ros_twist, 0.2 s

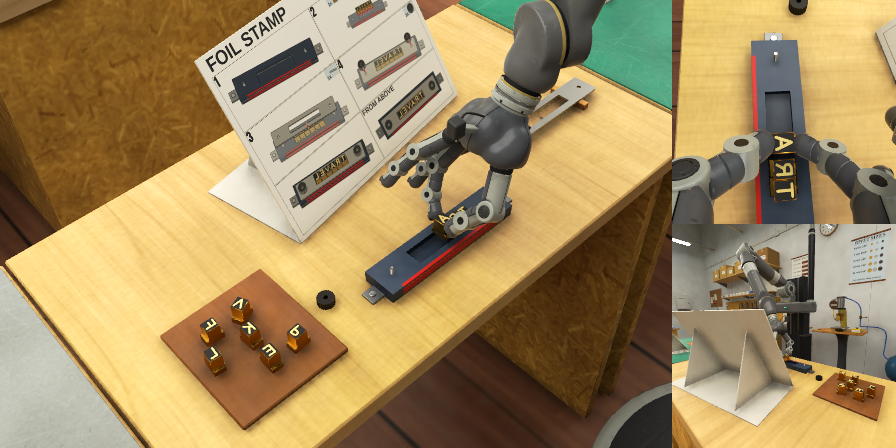R 462 360 60, 6 54 -84, 100 -5 4, 15, tips 0 -20 175, 30 94 177, 0 18 177, -30 94 176. Camera -109 920 882, 58 -38 -72, -61 -79 -7

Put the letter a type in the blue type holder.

twist: {linear: {x: 0.000, y: 0.001, z: -0.016}, angular: {x: 0.00, y: 0.00, z: 0.00}}
gripper: {position: 0.000}
thumb: {thumb_x: 0.000, thumb_y: 0.000, thumb_z: 0.000}
index: {index_x: 0.000, index_y: 0.000, index_z: 0.000}
middle: {middle_x: 0.000, middle_y: 0.000, middle_z: 0.000}
ring: {ring_x: 0.000, ring_y: 0.000, ring_z: 0.000}
